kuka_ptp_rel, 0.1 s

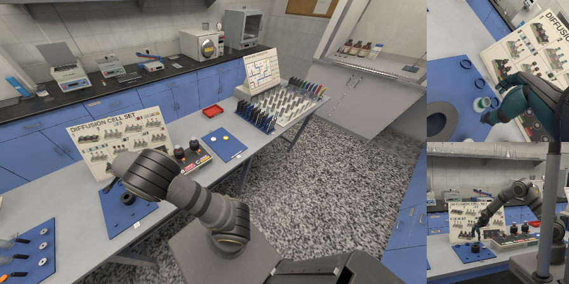R joints -44 35 -20 100 0 12 20, 535 228 70, 0 0 -100, 98 19 0, 57, tips 12 3 105, 18 73 106, 3 73 106. Torso joints 575. Base. Camera 3 111 697, 54 -42 -73, -61 -79 0

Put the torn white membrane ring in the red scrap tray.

PTP_REL {A1 8.83, A2 -3.88, A3 7.29, A4 2.44, A5 2.11, A6 1.05, A7 -8.44}
GRIP(59.5)
